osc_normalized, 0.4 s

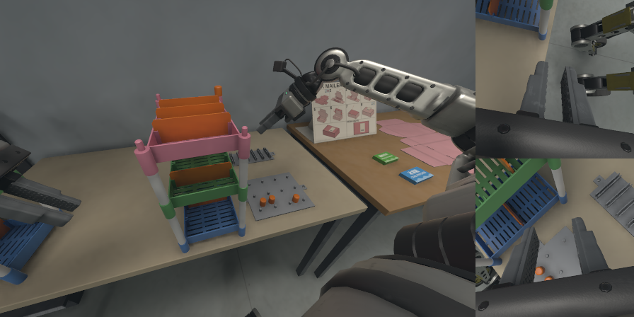R 453 -327 262, 47 44 -76, 68 -73 0, 36. L 368 110 266, -14 -56 -82, -97 25 -1, 16. Base. Head -30 37. Camera 115 -44 471, 69 -40 -61, -50 -86 0

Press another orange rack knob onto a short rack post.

[-0.335, -0.252, -0.416, -0.009, -0.008, 0.283, 0.35, 0.000, 0.000, 0.000, 0.000, 0.000, 0.000, 0.72, 0.000, 0.000, 0.000, 0.000, 0.000]
